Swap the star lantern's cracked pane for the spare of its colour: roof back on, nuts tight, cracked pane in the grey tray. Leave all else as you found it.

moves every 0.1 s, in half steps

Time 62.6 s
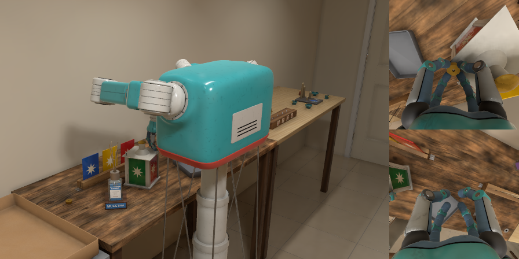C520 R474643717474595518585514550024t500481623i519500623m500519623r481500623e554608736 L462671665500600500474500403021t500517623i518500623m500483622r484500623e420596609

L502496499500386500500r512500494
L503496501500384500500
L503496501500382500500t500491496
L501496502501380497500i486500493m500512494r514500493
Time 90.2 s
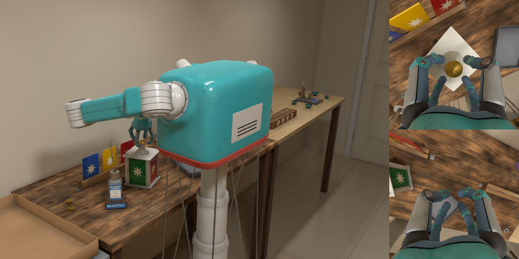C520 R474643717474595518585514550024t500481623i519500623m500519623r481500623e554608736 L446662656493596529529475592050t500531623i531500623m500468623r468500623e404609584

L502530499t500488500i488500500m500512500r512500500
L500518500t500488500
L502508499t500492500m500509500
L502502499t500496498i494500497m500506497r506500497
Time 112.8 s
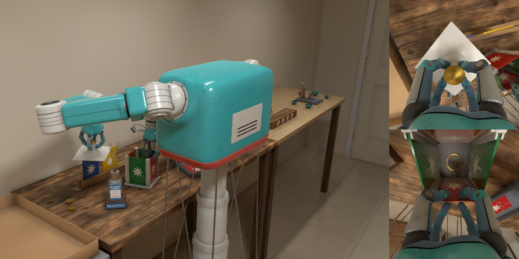C520 R458674653501600501587499550024t500481623i519500623m500519623r481500622e503612710 L399658631487596526507475596023t500518621i518500621m500481621r482500620e394601546

R506418517502500503500 Li483495491m499521488r518495490
R512416535504500507500 Li483495491m499521488r518495490
R518424557506500510500t500491500i509500500m500509500r491500500 L507496500i483495491m499521488r518495490
R524438577507500512500t500487500i513500500m500513500r487500500 L517494504500502500500i483495491m499521488r518495490
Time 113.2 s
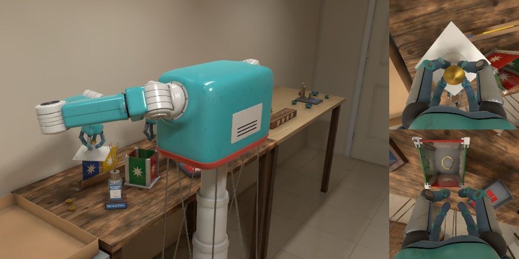C520 R460657661496600503587502550027t500480623i520500623m500520623r480500622e507602718 L400658631487596526507475596023t500518621i518500621m500481621r482500620e394601546

R528454595508498514500 L533492512498506501500i483495491m499521488r518495490
R532466605511498514500i507500500 L554492523497510502500i483495491m499521488r518495490
R533474611512500516500 L577490533496514500500i483495491m499521488r518495490
R533478611510500517500 L597488539496516500500i483495491m499521488r518495490
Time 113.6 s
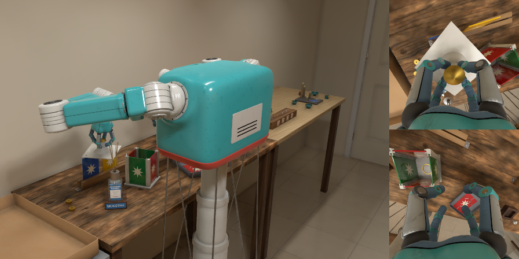C520 R466649684484598511586508551049t500468623i531500623m500531623r469500622e525594731 L411657636488596525514477596023t500518621i518500621m500481621r482500620e395602554

R532478609508500514500 L606488543494518499500i483495491m499521488r518495490
R532478605509500511500 L603490542494518499500i483494491m499521488r518495490e516500591
R526480592507500507500 L590496536496516500500i483494491m499521488r518495490e519502580
R522482573503500505500 L573502530497512499500i483494491m499521488r518495490
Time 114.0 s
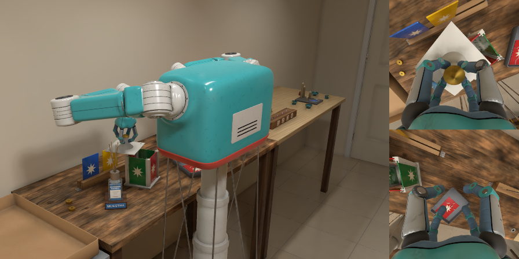C520 R472645707476596516585513551050t500468623i532500623m500532623r468500622e547589738 L433656646491597523527480594023t500518621i518500621m500481621r482500620e398603572

R516486553502500503500 L553510521497510499500i483494491m499521488r518495490
R510490531 L532516511i483494491m499521488r518495490
R505494516 L517516504500502500500i483494491m499521488r518495490
L507512500i483494491m499521488r518495490
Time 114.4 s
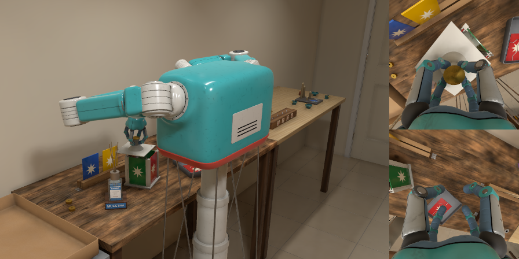C520 R474643716474595517585514551050t500468623i532500623m500532623r468500622e554586739 L441659649493597522531482593023t500518621i518500621m500481621r482500620e401606579

L503506501i483494491m499521488r518495490
Li483494491m499521488r518495490
R502498499 Li483494491m499521488r518495490
Li483494491m499521488r518495490
Li483494491m499521488r518495490
L503496501i483494491m499521488r518495490
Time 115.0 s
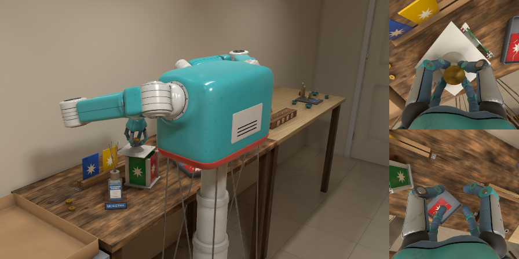C520 R474643716474595517585514551050t500468623i532500623m500532623r468500622e554586739 L441660649493597522531481593023t500518621i518500621m500481621r482500620e401607579

L509498506i483494491m499521488r518495490
L514498515i483494491m499521488r518494490
L518500522501500502500i483494491m499521488r518494490
L520502525i483494491m499521488r518494490
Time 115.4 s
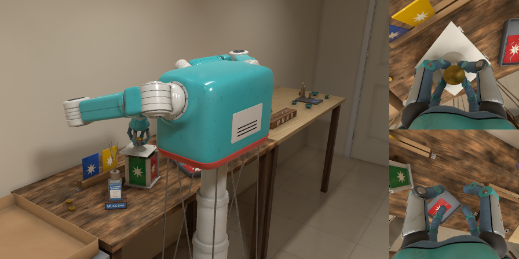C520 R474643716474595517585514551050t500468623i532500623m500532623r468500622e554586739 L444661653492597522531481593023t500518621i518500621m500481621r482500620e403608583

L519504523i483494491m499521488r518494490
L514504515i483494491m499521488r518494490
L507504507i483494491m499521488r518494490
Li483494491m499521488r518494490
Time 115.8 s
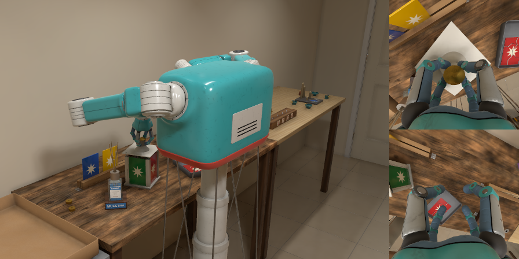C520 R474643716474595517585514551050t500468623i532500623m500532623r468500622e554586739 L446663656492597522531481593023t500518621i518500621m500481621r482500620e406609587

L502498499i483494491m499521488r518494490
Li483494491m499521488r518494490
Li483494491m498521488r518494490
Li483494491m498521488r518494490
L502498499i483494491m498521488r518494490
L502502499i483494491m498521488r518494490
L502506499i483494491m498521488r518494490
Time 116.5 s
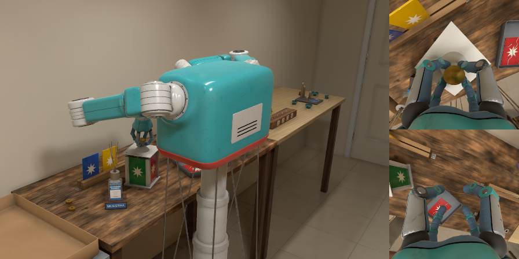C520 R474643716474595517585514551050t500468623i532500623m500532623r468500622e554586739 L447663657492597522531481593023t500518621i518500621m500481621r482500620e406609587

L501508497i483494491m498521488r518494490
L501506497i483494491m498521488r518494490
L502506499i483494491m498521488r518494490
L502506499502500499500i483494491m498521488r518494490
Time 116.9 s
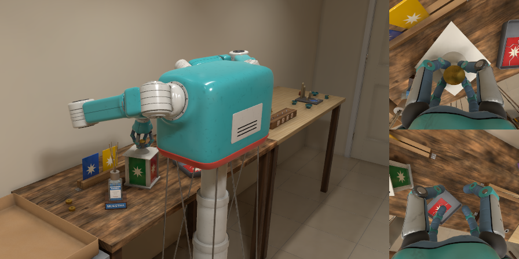C520 R474643716474595517585514551050t500468623i532500623m500532623r468500622e554586739 L446665656492597522531481593023t500518621i518500621m500481621r482500620e406610587

L502506499i483494491m498521488r518494490
L501504497i483494491m498521488r518494490
L502496499i484494491m498521488r518494490
Li483494491m498521488r518494490
Li483494491m498521488r518494490
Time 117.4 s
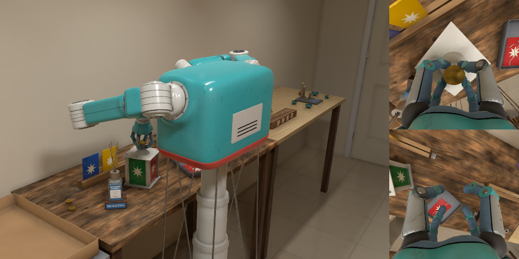C520 R474643716474595517585514551050t500468623i532500623m500532623r468500622e554587739 L447666657493597523531480593023t500518621i518500621m500481621r482500620e406611587

Li483494491m498521488r518494490
Li483494491m498521488r518494490
Li483494491m498521488r518494490
Li484496492m498520489r518496491
Lt500496498i492497496m499510495r509497496
L501498497t500501500i500500501m500500501r500500501
Lt500502500i501500500m500499500r499500500
Lt500503500i502500500m500498500r497500500
Lt500503500i503500500m500497500r497500500
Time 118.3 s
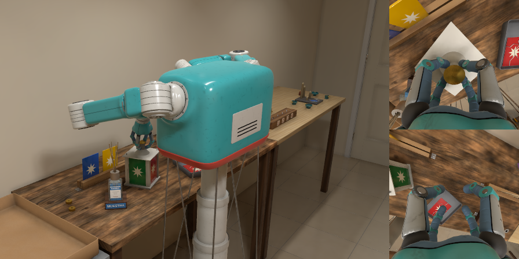C520 R474643716474595517585514551050t500468623i532500623m500532623r468500622e554586739 L446666656493597523531480593029t500521622i520500621m500479621r479500621e406611586

Lt500508501i509500501m500491501r491500501
Lt500508501i509500501m500491501r491500501
Lt500507501i508500501m500493501r493500501
Lt500504501i505500501m500496501r496500501
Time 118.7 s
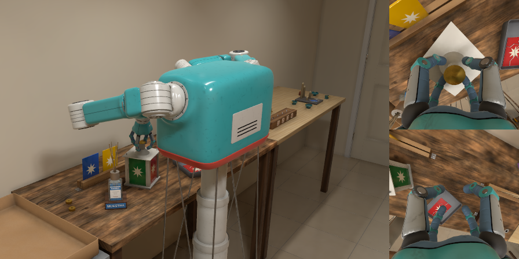C520 R474643716474595517585514551050t500468623i532500623m500532623r468500622e554587739 L446667656493597523531480593045t500529623i529500622m500471622r471500622e406611586

Lt500503501r498500501
L500492500r498500501
L502484499t500501500
L502466499m500499500
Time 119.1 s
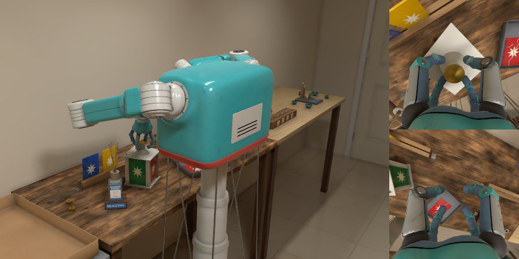C520 R474643716474595517585514551050t500468623i532500623m500532623r468500622e554587739 L446664656493597523531480593048t500531623i530500623m500470623r469500623e406610586

L502446499t500499500i499500500m500501500r501500500
L500424496502496499500t500495500i495500500m500505500r505500500
L495408491503490498500m500505500
L480410475506486499500t500495500r505500500
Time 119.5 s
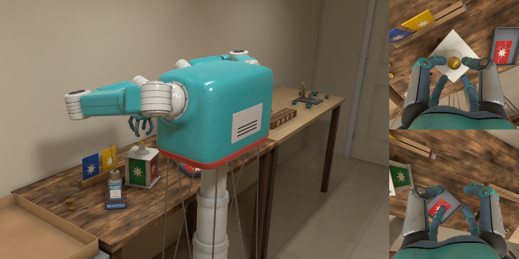C520 R474643716474595517585514551050t500468623i532500623m500532623r468500622e554586739 L445647655493597525526478594040t500527623i527500623m500473623r473500623e403602587

L461424451507482500500t500498499i497500499m500503499r503500499
L443448430507480500500t500492497i489500496m500511496r511500496
L427474416504478502500t500496499i495500499m500505499r505500499
L420492408499478503500t500491497i488500496m500512496r512500495
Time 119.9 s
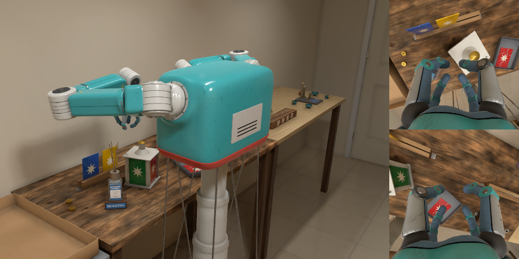C520 R474643716474595517585514551050t500468623i532500623m500532623r468500622e554587739 L431638639487595527511474596028t500521621i520500621m500480621r480500621e396596570

L419496407498478504500t500503502i503500502m500497502r497500502
L419496407498478504500i505500502m500495502r495500502
L420498408497478502500
L420498408495476503500
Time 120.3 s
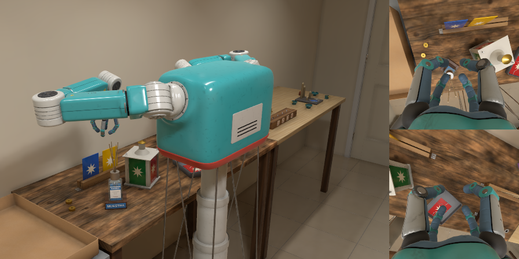C520 R474643716474595517585514551050t500468623i532500623m500532623r468500622e554587739 L412638619481595523495476597033t500524623i523500623m500477623r477500623e394593543

L420498408495476503500
L420502408495478503500
L421506410496478505500
L431526423498478504500
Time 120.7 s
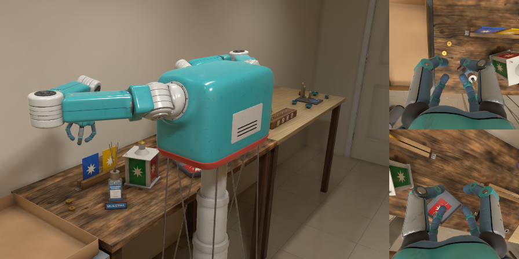C520 R474643716474595517585514551050t500468623i532500623m500532623r468500622e554586739 L394640599475595516479479595034t500524623i524500623m500476623r476500623e399586520

L446556439500478500500
L464584461501478497500
L481606481502478496500
L494618494499478487500e494558518
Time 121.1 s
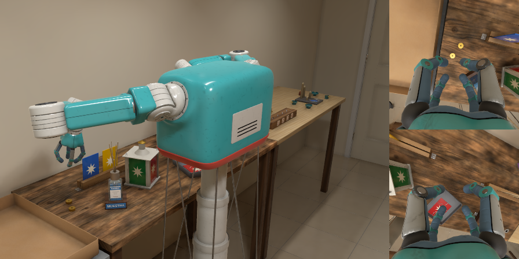C520 R474643716474595517585514551050t500468623i532500623m500532623r468500622e554586739 L387661591476596512462479590035t500524623i524500623m500476623r476500623e403592513

L497620499493478476500
L497612502489480471500
L498606501487482471500
L500588500491486477500
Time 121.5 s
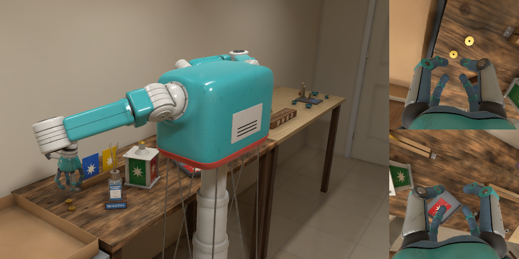C520 R474643716474595517585514551050t500468623i532500623m500532623r468500622e554587739 L387686591496600501447497585035t500524623i524500623m500476623r476500623e401606521

L500568500495492489500
L502546499497496495500
L502526499499498498500
L502512499
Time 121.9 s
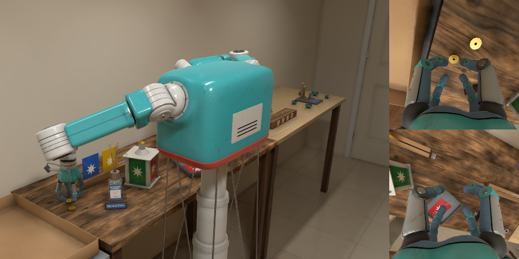C520 R474643716474595517585514551050t500468623i532500623m500532623r468500622e554587739 L388695591500600500444501583035t500524623i524500623m500476623r476500623e402613525

hold
hold
hold
L500504500
L500514500
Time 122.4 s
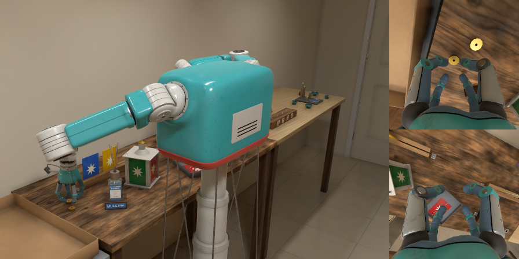C520 R474643716474595517585514551050t500468623i532500623m500532623r468500622e554587739 L387697591500600500444500583035t500524623i524500623m500476623r476500623e402614526

L502528499
L502536499501500502500
L502532499
L501526497t500495500i497500501m500503501r503500501
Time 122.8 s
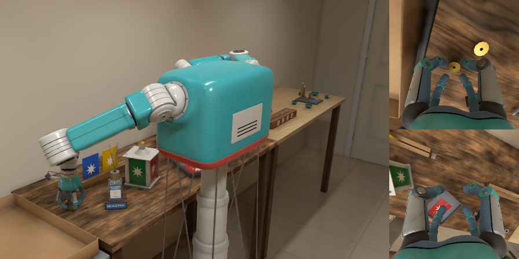C520 R474643716474595517585514551050t500468623i532500623m500532623r468500622e554587739 L388704591500600500444500583034t500524623i524500623m500476623r476500623e403618527

L502516499i496500501m500504501r504500501
L500506500t500494500i495500500r505500500
L500500500t500495500i494500500m500506500r506500500
Lt500498499i497500499m500503499r504500499
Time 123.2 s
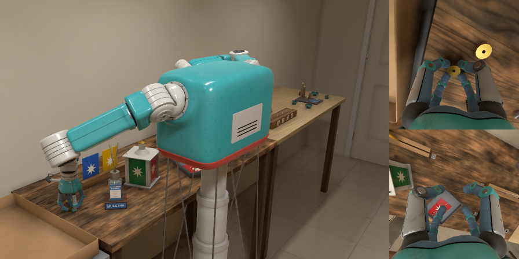C520 R474643716474595517585514551050t500468623i532500623m500532623r468500622e554587739 L387706591500600500444500583023t500517623i519500623m500481624r481500624e404619528

Lt500494497i491500496m500509496r509500496
Lt500491496i487500494m500513494r513500494
L502496499t500490496i486500493m500515493r515500493
L502490499t500491496
